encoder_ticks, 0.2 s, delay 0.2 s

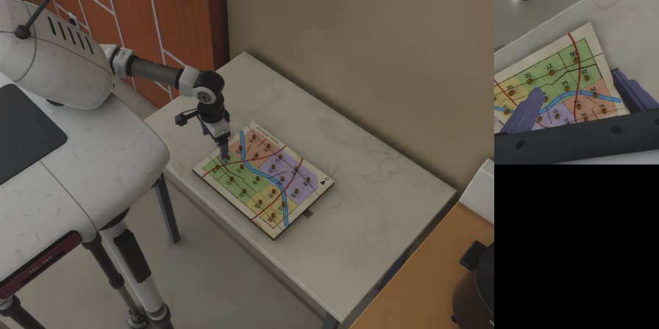R joints -82 100 85 144 81 84 131, 524 47 145, 1 1 -100, 23 97 1, 94. Torso joints 631. Base. Camera -13 -636 1223, 41 42 -81, 71 -71 -1
1112,3188,3019,3691,2971,3009,3543,94,631,0,0,2048

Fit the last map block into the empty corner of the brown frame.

1104,3210,2943,3677,2894,3038,3555,110,631,0,0,2048
